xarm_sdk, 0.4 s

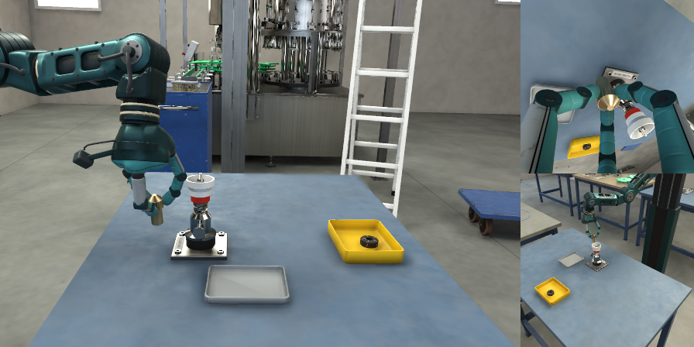R 575 -181 143, 10 36 -93, 22 90 37, 22, tips 0 -19 151, 17 10 151, -16 9 151. Base. Camera 646 -929 416, 14 95 -28, 99 -14 3
arm.set_servo_cartesian([574.6, -180.7, 142.6, 158.0, 0.7, 166.3])
arm.set_gripper_position(125)
arm.move_thumb(0.0, -19.1, 150.9)
arm.move_index(16.9, 9.7, 150.6)
arm.move_middle(-16.3, 9.4, 150.6)
base.move(0.0, 0.0, 0.0)

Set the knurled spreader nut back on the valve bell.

arm.set_servo_cartesian([610.4, -134.1, 205.4, 161.0, 2.5, 208.7])
arm.set_gripper_position(38)
arm.move_thumb(0.0, -2.3, 142.3)
arm.move_index(-5.2, -3.7, 136.4)
arm.move_middle(5.7, -3.6, 136.6)
base.move(0.2, 0.0, 0.0)
